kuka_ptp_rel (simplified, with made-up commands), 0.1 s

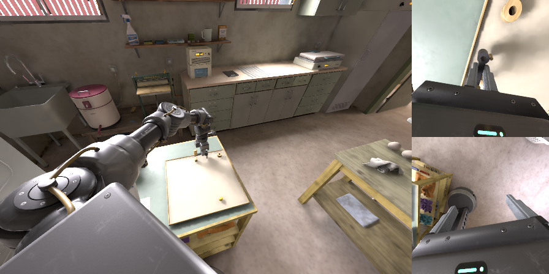R joints -26 135 18 109 -61 31 135, 451 -468 1203, 0 0 -100, 0 -100 0, 110. L joints 78 29 -115 42 -60 14 -104, 621 426 852, 0 0 -100, -56 -83 0, 12. Torso joints 842. Base. Head 35 41. Camera 120 48 1545, 61 43 -66, 57 -82 0

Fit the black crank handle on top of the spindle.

R: PTP_REL {A1 -0.07, A2 0.05, A3 0.03, A4 -0.05, A5 0.02, A6 0.02, A7 0.01}
L: PTP_REL {A1 1.43, A2 1.92, A3 0.45, A4 2.78, A5 -1.09, A6 -0.75, A7 0.20}
L: GRIP(0.0)
